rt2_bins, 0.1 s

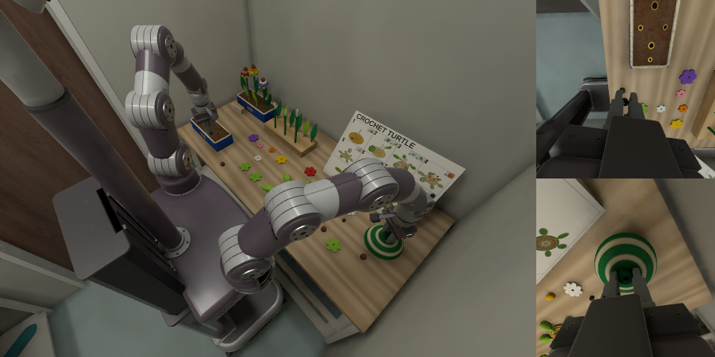R 512 -364 81, 1 0 -100, -48 -88 0, 26. L 296 428 177, 2 6 -100, 98 -21 0, 13. Base. Camera -7 -387 876, 36 49 -79, 77 -64 -4

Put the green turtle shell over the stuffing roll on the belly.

0 124 145 135 128 128 139 255 128 128 128 128 128 128 255 128 128 128
